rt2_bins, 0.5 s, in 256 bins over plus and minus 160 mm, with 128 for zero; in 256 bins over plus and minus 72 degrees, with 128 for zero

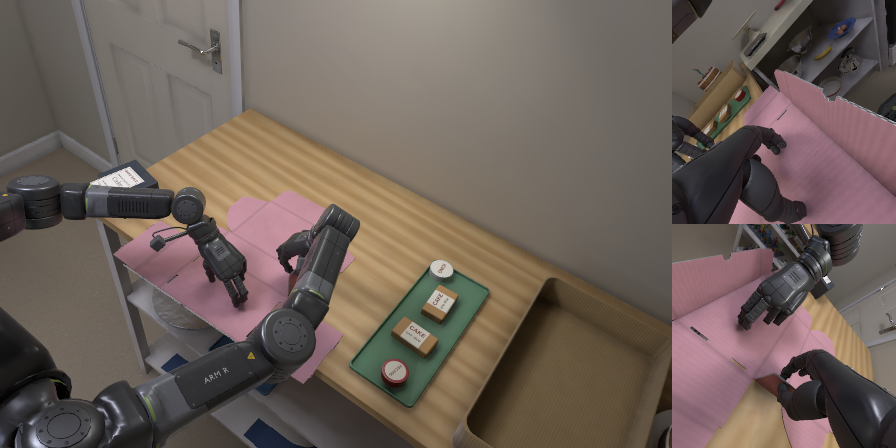R 615 -127 928, 11 -13 -98, -5 99 -14, 18, tips 20 55 116, 23 69 123, 4 106 125, -13 107 122, -27 101 104. L 496 6 876, 8 -1 -100, 11 99 0, 78, tips 15 0 124, 23 -95 125, 6 -92 125, -10 -40 66, -21 -39 60. Base. Camera -51 -589 1893, 62 36 -70, 58 -81 9

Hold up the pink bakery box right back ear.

0 104 127 132 127 128 125 249 128 129 128 128 128 128 128 128 128 128 128 128 128 128 128 128 128 128 128 128 128 88 128 126 128 128 131 128 128 128 128 128 128 128 128 128 128 128 128 128
